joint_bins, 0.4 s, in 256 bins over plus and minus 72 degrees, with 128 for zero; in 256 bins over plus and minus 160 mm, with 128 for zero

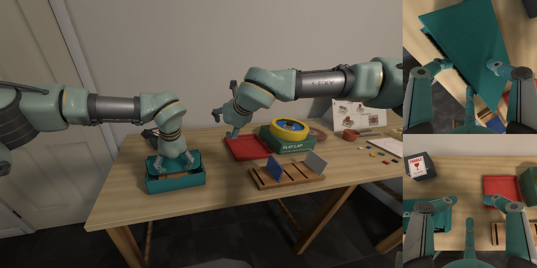R joints 128 42 -111 117 -130 82 -5, 575 -195 229, 70 0 -72, -36 -87 -35, 55, tips 0 -35 147, 31 18 146, -31 18 147. L joints 114 13 -104 97 -112 92 58, 527 7 116, 28 1 -96, 96 4 28, 71, tips 0 43 146, 38 -22 147, -37 -21 146. Torso joints 283. Camera 114 -17 481, 84 -15 -52, -18 -98 0

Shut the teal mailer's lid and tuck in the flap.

128 128 128 128 128 128 128 100 128 128 128 128 128 128 128 128 128 128 128 128 129 127 128 130 100 128 128 128 127 128 128 129 127 128 128
